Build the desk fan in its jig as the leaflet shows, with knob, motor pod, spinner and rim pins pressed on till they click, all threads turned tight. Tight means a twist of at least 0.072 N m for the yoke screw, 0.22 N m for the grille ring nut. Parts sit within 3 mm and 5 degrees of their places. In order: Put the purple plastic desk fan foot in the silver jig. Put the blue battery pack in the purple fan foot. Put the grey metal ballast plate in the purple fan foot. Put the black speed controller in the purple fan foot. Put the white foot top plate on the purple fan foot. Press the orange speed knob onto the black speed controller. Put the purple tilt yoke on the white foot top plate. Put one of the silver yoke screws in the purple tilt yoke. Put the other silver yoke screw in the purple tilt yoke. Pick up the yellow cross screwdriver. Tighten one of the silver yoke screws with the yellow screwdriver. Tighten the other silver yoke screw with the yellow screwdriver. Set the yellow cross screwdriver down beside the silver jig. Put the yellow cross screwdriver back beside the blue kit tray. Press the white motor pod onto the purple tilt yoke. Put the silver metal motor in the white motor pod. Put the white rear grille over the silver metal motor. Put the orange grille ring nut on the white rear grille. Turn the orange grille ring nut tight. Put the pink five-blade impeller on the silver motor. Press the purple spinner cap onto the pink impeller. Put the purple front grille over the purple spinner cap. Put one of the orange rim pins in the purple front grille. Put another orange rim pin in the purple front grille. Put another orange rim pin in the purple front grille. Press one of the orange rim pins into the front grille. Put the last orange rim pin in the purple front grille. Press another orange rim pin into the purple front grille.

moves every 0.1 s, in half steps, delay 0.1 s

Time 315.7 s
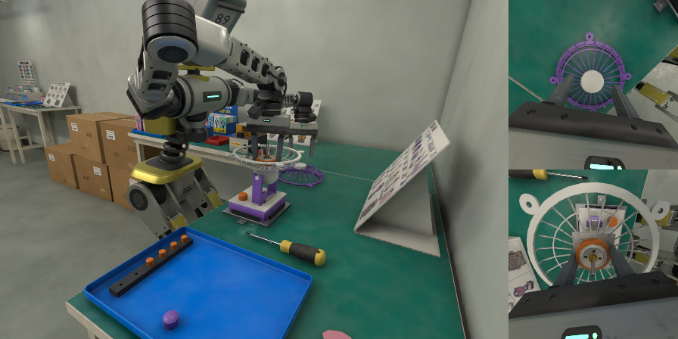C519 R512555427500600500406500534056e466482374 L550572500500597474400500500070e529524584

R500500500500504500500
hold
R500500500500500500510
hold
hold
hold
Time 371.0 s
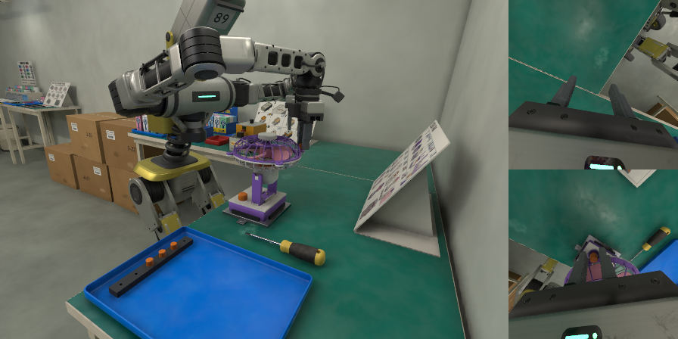C519 R537546433500600500526500403022e475490397 L546548507500600499404500527060e538514576

R500468500
R499456499500500500504
R486440488500508500500
R470434477500518500500
R451450463500528500500e451464466
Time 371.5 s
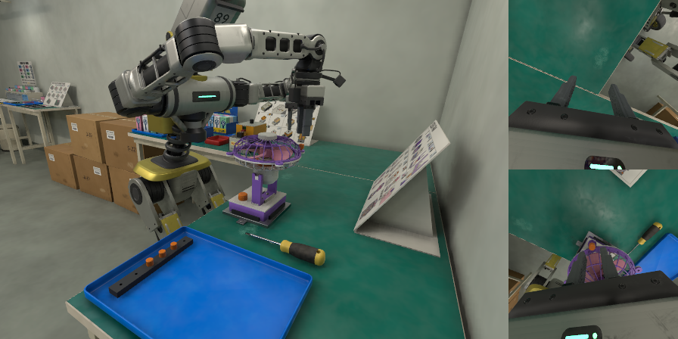C519 R534533431501600500520500402026e471484396 L546548507500600499404500527060e538514576

R439472453501534501500e442472453
R435486449501538501500e438482449
R435492449500538500500e436486450
R433496450499538501500
R433498450500538503500
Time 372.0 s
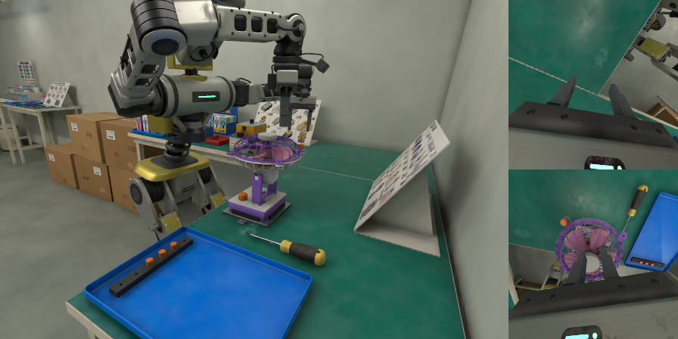C519 R517528418501600500486500401026e454479383 L546547507500600499404500527060e538514576

R435504449501538501500 L500500500
R436508450500538500500
R436516450499538501500e429504468
R436524450500538503500e429508471
R436534450501538501500e427518470
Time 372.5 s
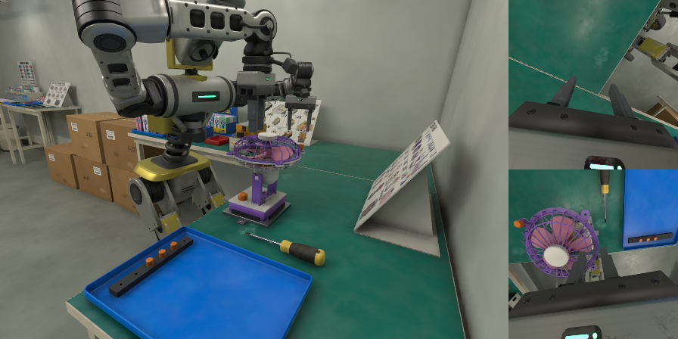C519 R500532405500600500452500412026e435480373 L546547507500600499404500527060e539514576

R435546449500538500500e426526471
R436560450499536501500
R436568453500536503500
R439576453501536501500
R439582453500536500500
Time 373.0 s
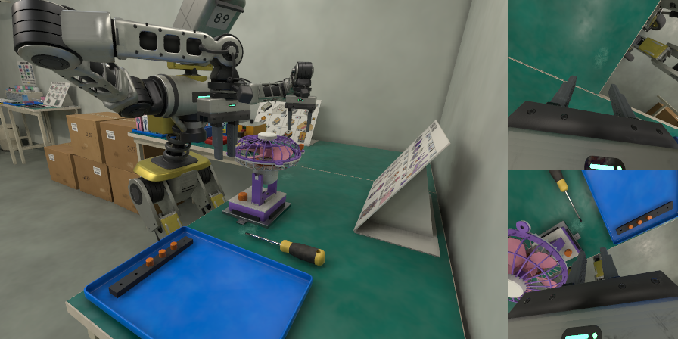C519 R483548392500600501425500433026e415490366 L546547507500600499404500527060e539514576

R440584455500534500500
R440584455499534501500
R440584455499534501500e432546501
R442582456500534500500e435542507
R449572460500530500500
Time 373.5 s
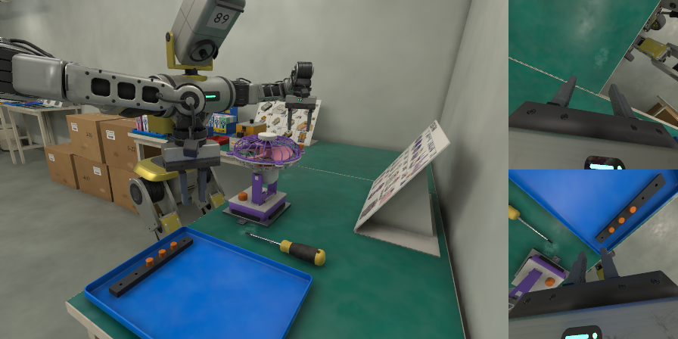C519 R467570380500600501408500460026e397504366 L546547507500600499404500527060e538514576

R458560468499524501500
R471540478499516501500
R482522487500510500500e480524505
hold
hold
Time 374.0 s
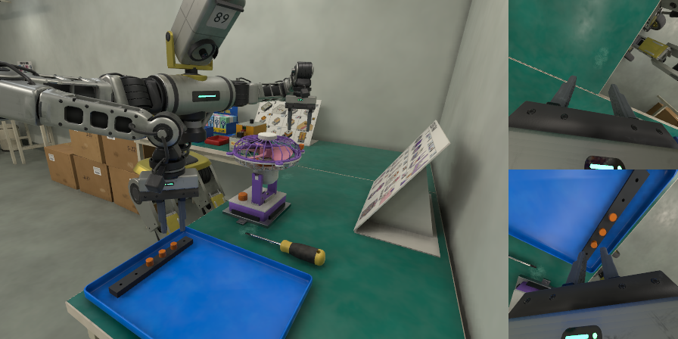C519 R460580375500600501404500474026e390511367 L546547507500600499404500527060e538513576

hold
R500500500
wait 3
R499520499
R499538499500502500500
R499544499
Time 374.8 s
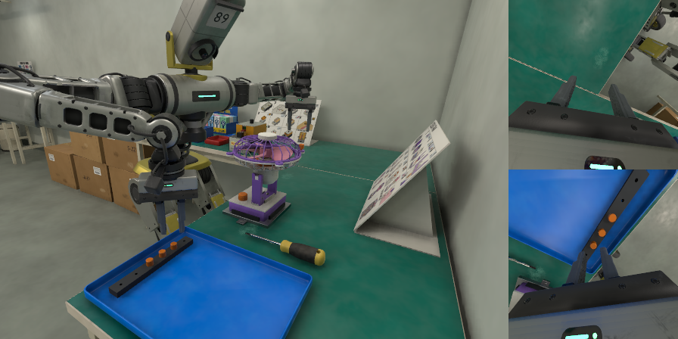C519 R460583374500600500404500473026e390511367 L546547507500600499404500527060e538513576

R500536500
R499526501
R500516500
hold
hold
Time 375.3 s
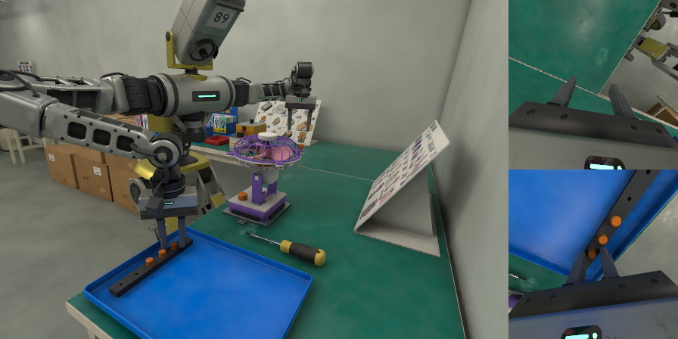C519 R459590374500600500403500474026e392513366 L546547507500600499404500527060e538513576

R500500500499500499474
hold
hold
hold
R500500500
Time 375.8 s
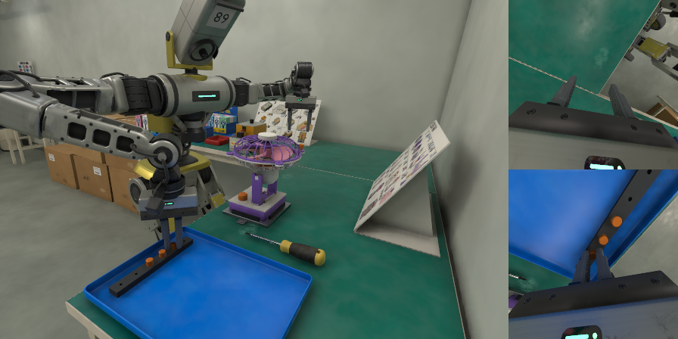C519 R460590374500600500403500474012e391513366 L546547507500600499404500527060e538513576

hold
hold
R500490500
R500478500
R500462500
R501448504
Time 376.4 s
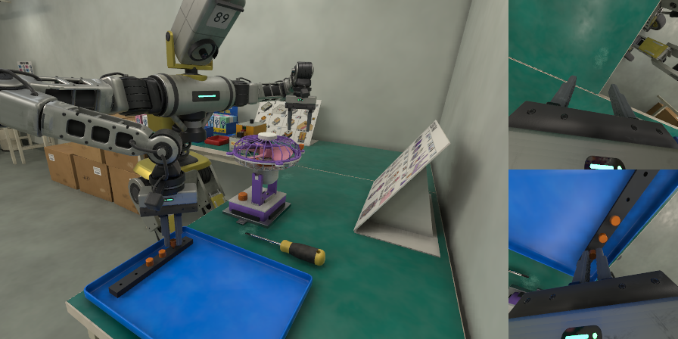C519 R460586374501600500403500474012e390512367 L546547507500600499404500527060e538513576

R511430520
R523418539
R534416556
R539422568e558454489
R540426572
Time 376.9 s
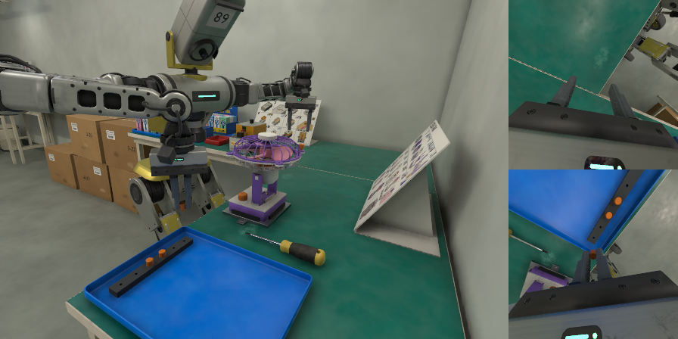C519 R466565386500600499403500474012e397505365 L546547507500600499404500527060e538514576

R540426572501500501500
R542426570
R543426572
R542428573
R540428572e570436525
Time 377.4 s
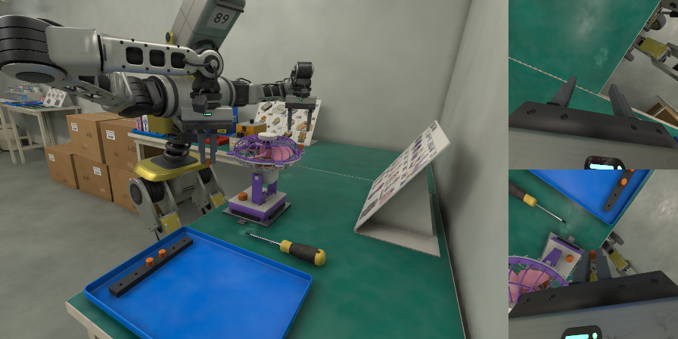C519 R477545405500600500403500474012e417490366 L546547507500600499404500527060e539514576

R543428572
R545432576
R547446582
R551460586
R554476592e583458559
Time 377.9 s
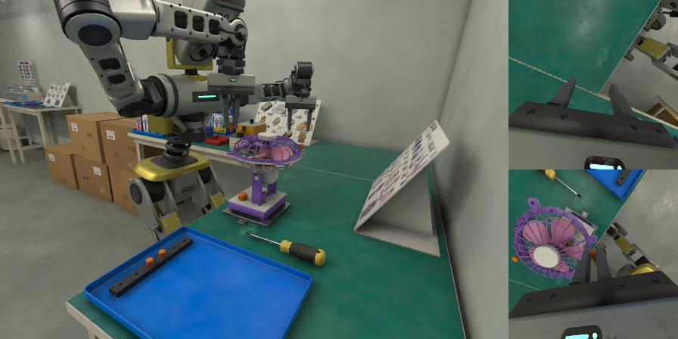C519 R490529426500600500403499474012e437475377 L546547507500600500404500527060e539514576

R554486595
R554498595
R554510592
R542536573
R527558549
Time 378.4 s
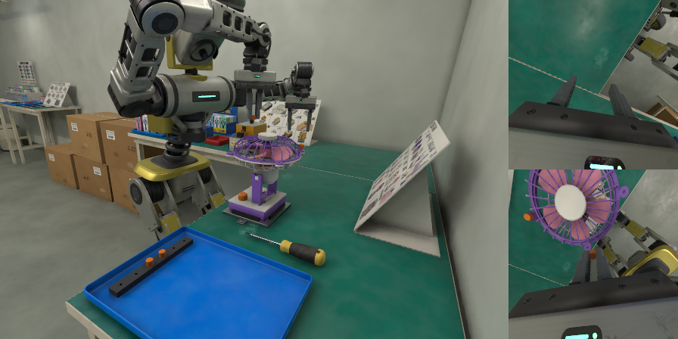C519 R503531450499600500403499474012e459470394 L546547507500600499404500527060e539514576

R514560520e528514515
R504546504
R499530499
R499518499
hold
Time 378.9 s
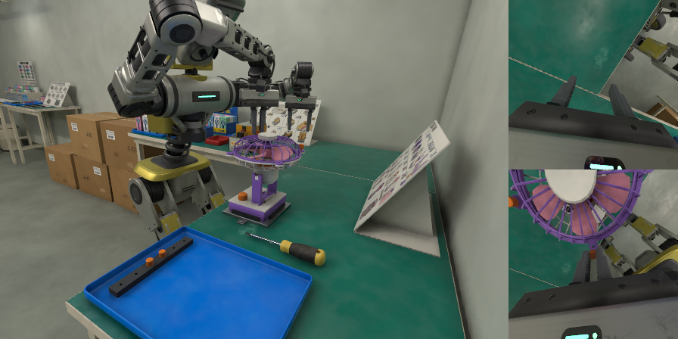C519 R505542452500600500403500474012e463473395 L546547507500600499404500527060e539514576

R500502500
hold
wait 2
R499508499
R496516498500498500500
R496516498
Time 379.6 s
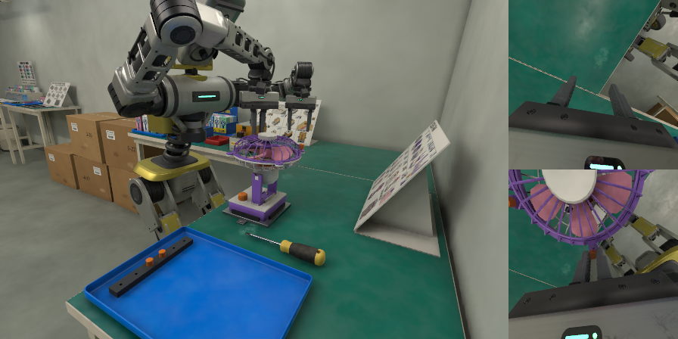C519 R505544452500600500404500474012e463474395 L546547507500600499404500527060e539514576

R499512499
R501510499
R501508499
R500506500
hold
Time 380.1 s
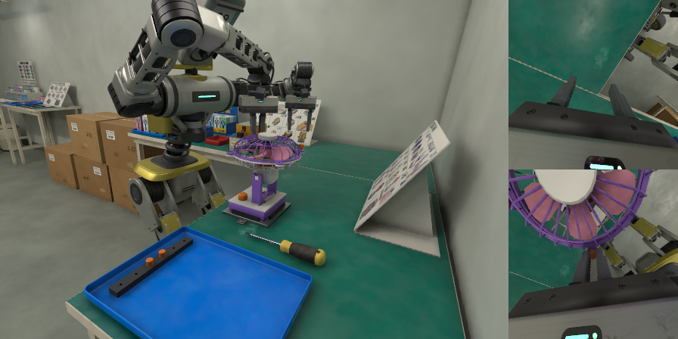C519 R505546452500600500404500473012e464475395 L546547507500600499404500527060e538514576

hold
hold
R500506500
R500508500
R500508500
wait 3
R500502500
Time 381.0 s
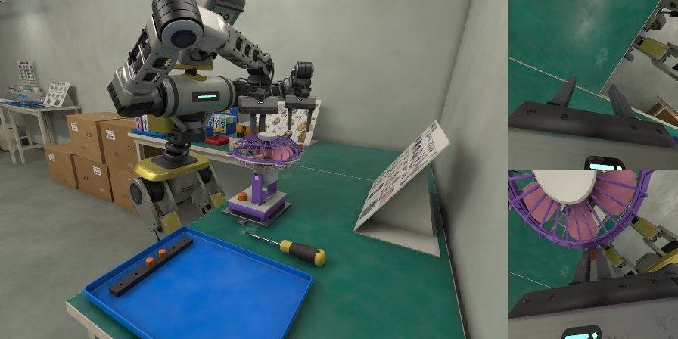C519 R505546452500600500404500473012e464475395 L546547507500600499404500527060e539514576

hold
R500500500
hold
hold
R500500500500500500510
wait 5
R500492500
R500482500
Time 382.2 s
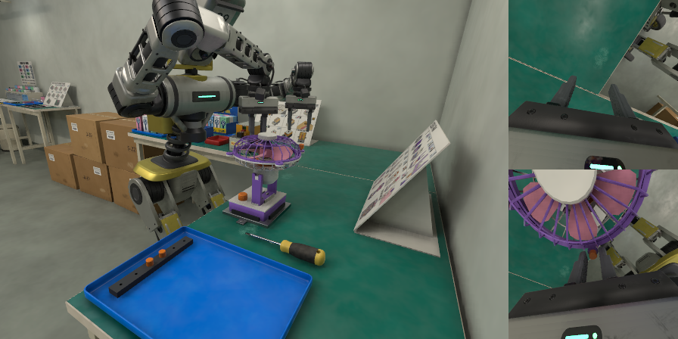C519 R505546452500600500404500473022e464475395 L546547507500600499404500527060e539514576

R500468500
R497458497500500500504
R491442481500502500500
R480434461500504500500
R465452437500506500500e435486457
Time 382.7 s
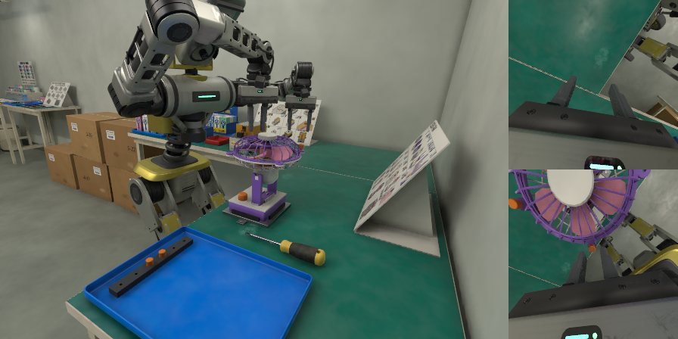C519 R503535450500600500403500474026e458471392 L546547507500600499404500527060e539514576

R453480418500508500500e422500444
R447498409500508500500e418514437
R447504407499508501500e418522440
R449508408499508501500e415528445
R450514410499508501500e414534452
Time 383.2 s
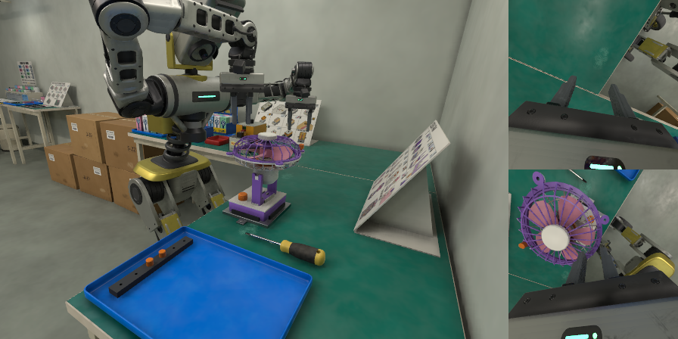C519 R490531427500600500402500481026e435475376 L546547507500600499404500527060e538514576

R453528412499508501500e418542457
R454542417499508501500e422548461
R457556422500506500500e426552468
R458562427500506500500
R461566430499506501500
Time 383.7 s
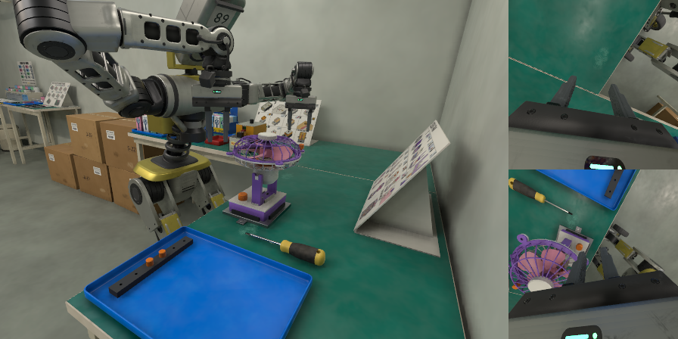C519 R478541405500600500401501488026e414488367 L546547507500600499404500527060e538514576

R461568430499506501500
R462570431500506500500
R461570432500508500500
R461570432497508500500
R461568430497506500500
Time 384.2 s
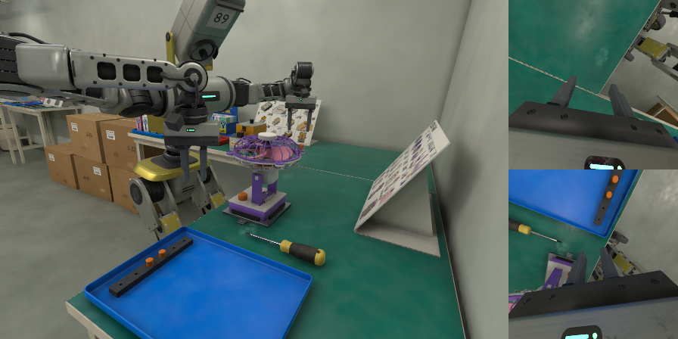C519 R467560387500600501400500494026e397504366 L546547507500600499404500527060e538514576

R461568430500506500500
R464568433500506500500
R468558443
R474544455497504500500
R482530470
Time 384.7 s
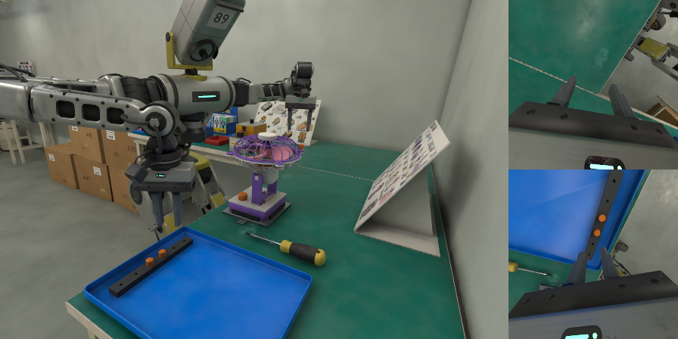C519 R458577370500600500400500498026e386512369 L546547507500600499404500527060e538514576

R491518481500502500500
hold
hold
hold
R500500500
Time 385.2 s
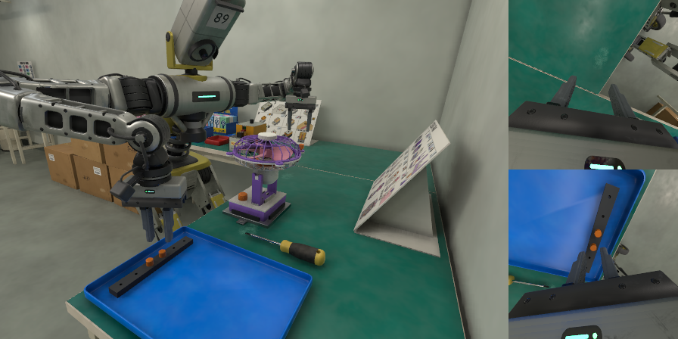C519 R456580366500600500400500500026e385513369 L546547507500600499404500527060e539514576

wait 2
R501520499
R500538497
R500544497
R500536500
R500524500
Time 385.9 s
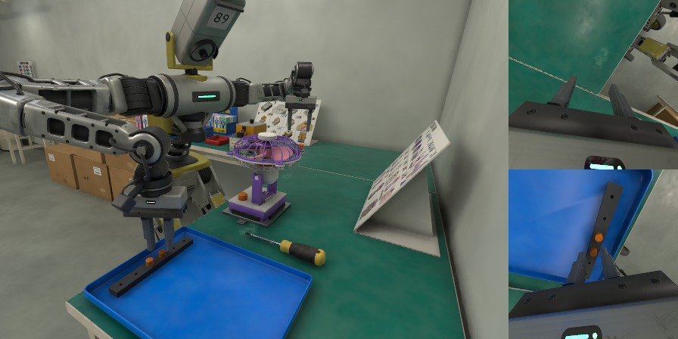C519 R456587366500600500400500500026e386514368 L546547507500600499404500527060e539514576

R500516500
hold
hold
hold
R500500500500500500474
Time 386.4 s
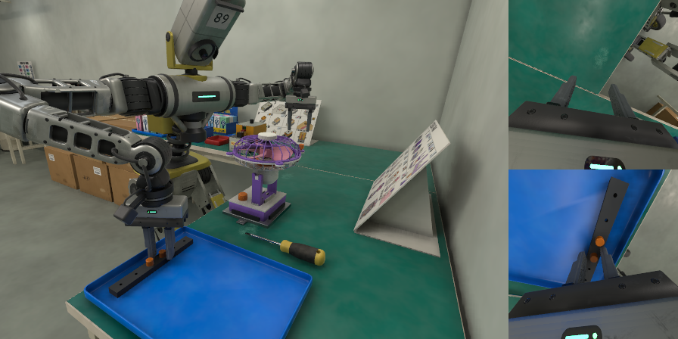C519 R456590366500600500400500500026e387514368 L546547507500600499404500527060e539514576

hold
hold
hold
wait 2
R499490501 L500486500
R499478501 L499472499500502500500
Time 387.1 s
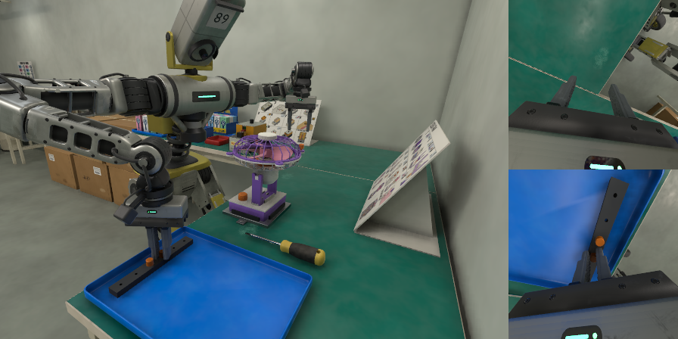C519 R456590366500600500400500500012e387514368 L546546507500600499404500527060e539513576

R500462500 L492466488500512500500
R504448502 L484468477503522500460
R522434512500498500500 L477478467503532500460
R543424522500494500500 L473488462500536500460
R563424534501492501500 L473494462499538501476e525490462
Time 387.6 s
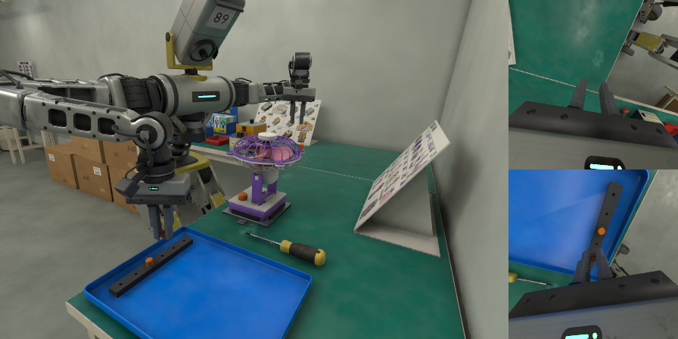C519 R460575369501600500400501498012e388511368 L541540501500600500412500547015e546512567

R572432542501492501500e577456479 L473494462500538500500e527486458
R578436545500490500500e584450484 L471494461500538500500
R578436545500490500500 L471494461500538500500
R578436545500490500500 L471494461499538501500
R578438545501490499500 L471494461499538501500e518484452
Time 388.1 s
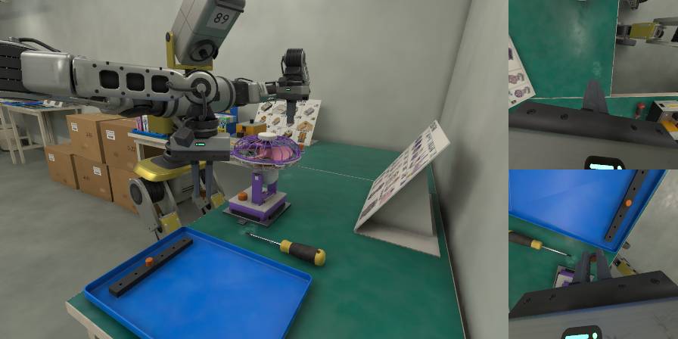C519 R481557380499600500401499489012e411499364 L534538491500600500434500575000e552509555

R578438545501490499500 L471494461501538501500e517474457
R578436545500490500500 L471494461500538500500e513470455
R578436545500492500500 L471494461500538500500e511472454
R578438545499492499500 L471494464500538500500e510478452
R578440545500490497500 L473494462500538500500e510484449
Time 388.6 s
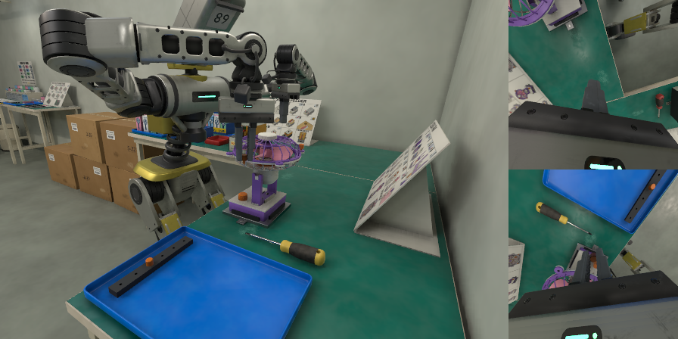C519 R502540392500600500402500481012e434488369 L526536480500600501464499593000e556502542

R578448545501490499500 L471494461499538501500e506480451
R571480540500492500500 L471494461499538501500e501474452
R559518533500492500500 L471494461500538500500e501478449
R535538519 L471494461500538500500e501486446
R513540505 L471494461500538500500e500492445
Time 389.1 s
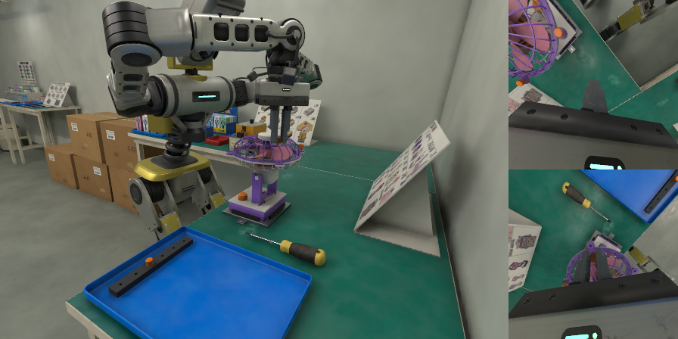C519 R518537401499600500404499474012e451486377 L518535470500600501499499600000e557497528

R500528500 L471494461499538501500e499494446
R499518499 L471494461499538501500
R500508500 L473494462500538500500e493488449
L473494462500538500500e487474457
L471494461500538500500e486476456
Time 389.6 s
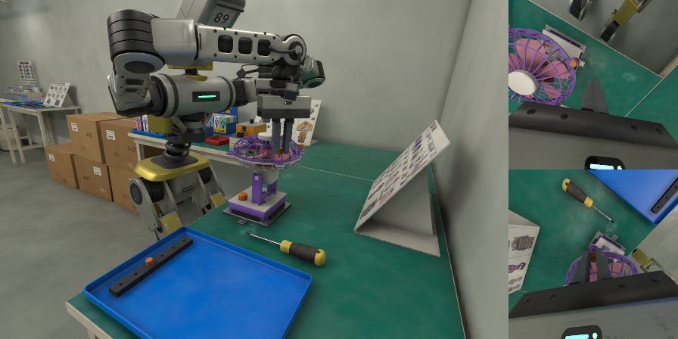C519 R518542401500600500403500474012e451488376 L511533460500600501535499594000e555493514

L473496462500538500500e487490452
L477512467500532500500e493506457
L481530474499524501500e497514467
L489540486499514501500
L496542496
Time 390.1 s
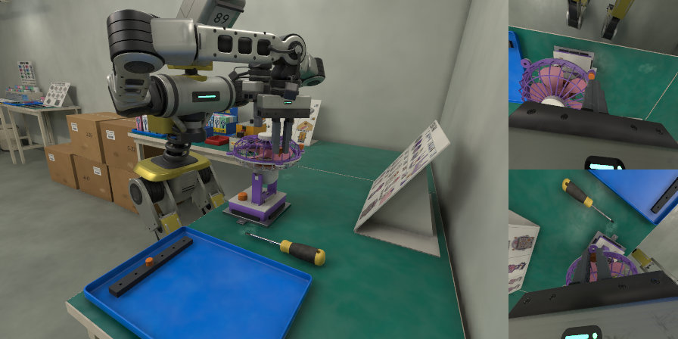C519 R518542401500600500404500474012e451488376 L505538452500600501557500582000e553494504

L500532500
L501520501
hold
hold
hold
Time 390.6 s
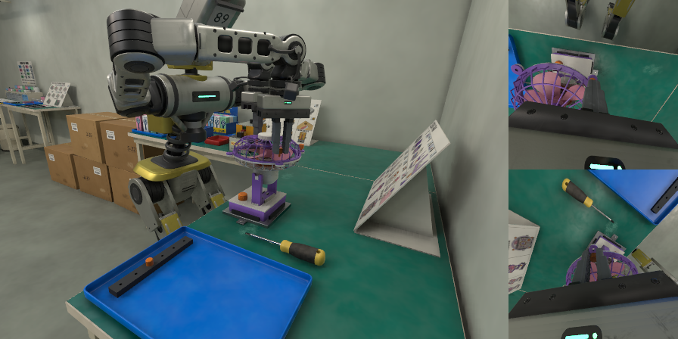C519 R518542401500600500404500474012e451488376 L505543452500600500557500582000e554497504

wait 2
R501510499 L500504500
R501518499499500499500 L497508500
R500518500
R500512500 L500502500
R500510500
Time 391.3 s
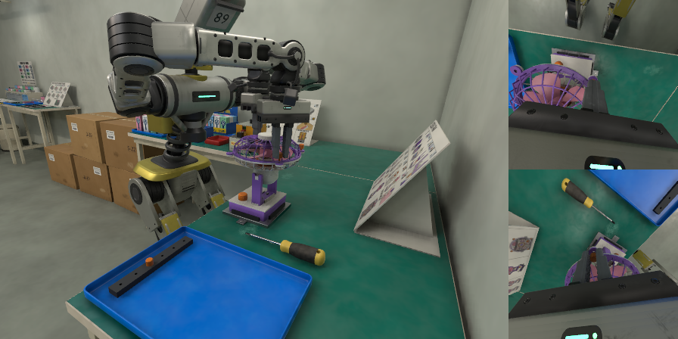C519 R518545401501600500404500474012e451489375 L505544452500600500557500582000e554498504

R500508500
R500506500
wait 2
R500504500 L500502500
R500508500 L500506500
R500512500 L500510500
